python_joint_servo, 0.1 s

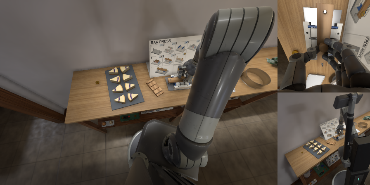R joints -21 29 -27 109 11 50 -58, 591 4 89, 7 5 -100, 90 43 9, 20, tips 0 -24 176, 30 9 178, 0 20 178, -30 5 177. Torso joints 785. Base. Camera 1 178 755, 44 16 -88, 34 -94 0
arm.servo_j([-0.368, 0.508, -0.472, 1.906, 0.184, 0.868, -1.021])
arm.gripper.move(0.020)
arm.move_thumb(0.000, -0.024, 0.176)
arm.move_index(0.030, 0.009, 0.178)
arm.move_middle(0.000, 0.020, 0.178)
arm.move_ring(-0.030, 0.005, 0.177)
torso.move(0.785)
base.move(0.000, 0.000, 0.000)

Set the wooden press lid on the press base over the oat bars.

arm.servo_j([-0.363, 0.510, -0.470, 1.909, 0.189, 0.862, -1.024])
arm.gripper.move(0.005)
arm.move_thumb(0.000, -0.015, 0.173)
arm.move_index(0.030, 0.006, 0.177)
arm.move_middle(0.000, 0.011, 0.175)
